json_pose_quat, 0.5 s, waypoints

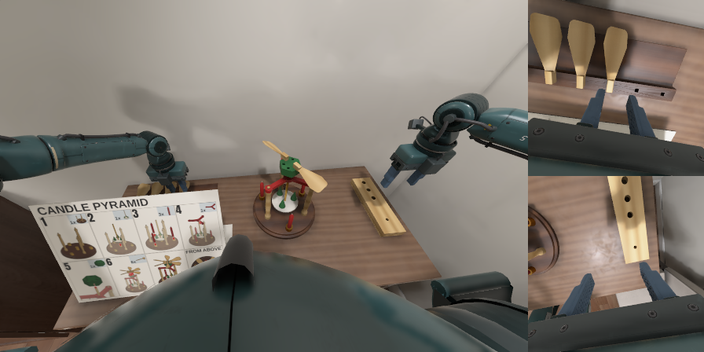R 381 -428 223, 0 -1 -100, -2 -100 1, 70. L 542 255 88, 0 0 -100, -7 -100 0, 34. Base. Head -7 48. Camera 108 -9 604, 66 -8 -74, -12 -99 0
{"right": {"position": [0.381, -0.428, 0.223], "rotation": [0.004, 1.000, -0.008, 0.001], "gripper": 0.070}, "left": {"position": [0.542, 0.255, 0.088], "rotation": [0.000, 0.999, -0.037, -0.001], "gripper": 0.034}, "base": [0.000, 0.000, 0.000], "head": [-0.122, 0.837]}

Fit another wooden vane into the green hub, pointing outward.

{"right": {"position": [0.381, -0.429, 0.223]}, "left": {"position": [0.546, 0.266, 0.082], "rotation": [0.000, 1.000, -0.003, -0.001]}}
